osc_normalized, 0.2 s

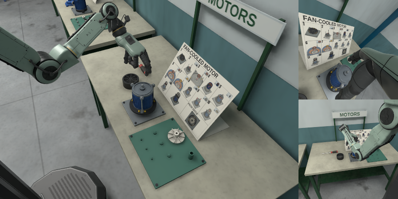R 636 -75 236, 0 0 -100, 17 -98 0, 115, tips 19 -12 147, 31 125 149, 8 124 150, -13 49 80. Base. Camera 149 -704 835, 46 51 -72, 74 -67 0

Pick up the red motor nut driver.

[0.018, 0.019, 0.006, 0.000, 0.000, 0.028, -0.93, -0.004, 0.045, 0.003, -0.001, -0.040, 0.007, -0.002, -0.043, -0.002, 0.000, 0.000, 0.000, 0.000, 0.000, 0.000]
